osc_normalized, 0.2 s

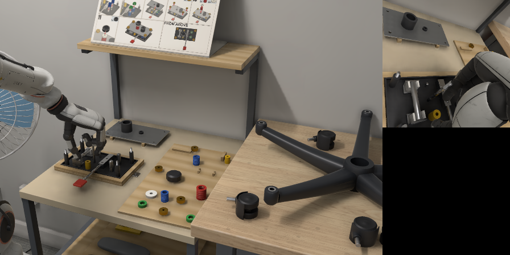R 526 66 68, -1 1 -100, 80 -59 -1, 24, tips 21 35 176, 21 98 178, 9 62 105, -14 57 94, -30 56 85. Base. Camera -494 -786 785, 81 39 -44, 43 -90 1

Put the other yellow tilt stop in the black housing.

[0.067, -0.115, 0.161, -0.014, 0.001, 0.001, 0.64, 0.000, 0.000, 0.000, 0.000, 0.000, 0.000, 0.000, 0.000, 0.000, 0.000, 0.000, 0.000, 0.000, 0.000, 0.000, 0.000, 0.000, 0.000]
